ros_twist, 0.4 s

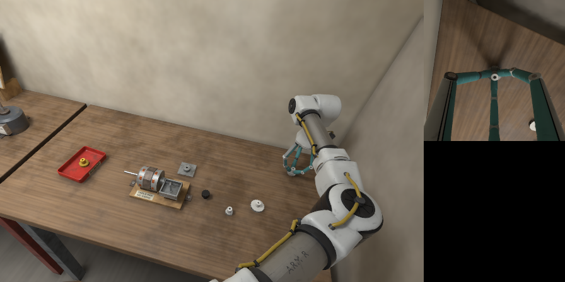R 726 -469 30, 1 0 -100, -99 15 -1, 10, tips 0 -11 198, 11 6 198, -10 5 198. Base. Camera 69 -238 703, 72 11 -68, 23 -97 9

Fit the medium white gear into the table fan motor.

twist: {linear: {x: -0.059, y: 0.100, z: 0.123}, angular: {x: -0.19, y: -0.44, z: 0.23}}
gripper: {position: 0.000}
thumb: {thumb_x: 0.000, thumb_y: 0.000, thumb_z: 0.000}
index: {index_x: 0.000, index_y: 0.000, index_z: 0.000}
middle: {middle_x: 0.000, middle_y: 0.000, middle_z: 0.000}
cmd_vel: {linear: {x: 0.000, y: 0.000}, angular: {z: 0.000}}
